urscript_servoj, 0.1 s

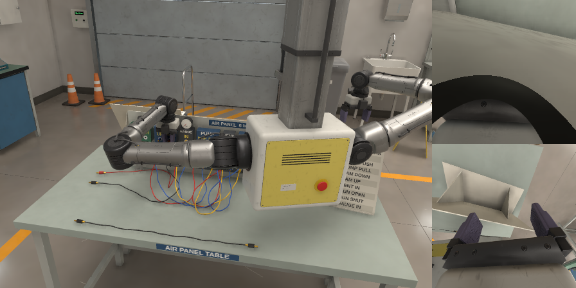R joints 8 114 8 127 119 -88 37, 327 -402 328, 0 0 -100, 0 -100 0, 94. L joints 63 72 -51 113 85 -100 19, 457 406 200, 9 -3 -100, -33 -95 0, 26. Torso joints 327. Base. Camera -922 419 828, 89 -15 -43, -15 -99 3
servoj([0.1413, 1.9934, 0.1439, 2.2153, 2.0786, -1.5420, 0.6388]) # right
rq_move(0) # right
servoj([1.0981, 1.2490, -0.8920, 1.9753, 1.4887, -1.7438, 0.3313]) # left
rq_move(184) # left
set_torso([0.327])
set_base([0.000, 0.000, 0.0000])

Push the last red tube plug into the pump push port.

servoj([0.1420, 1.9931, 0.1435, 2.2164, 2.0788, -1.5421, 0.6396]) # right
servoj([1.0936, 1.2730, -0.8847, 1.9947, 1.5005, -1.7421, 0.3570]) # left
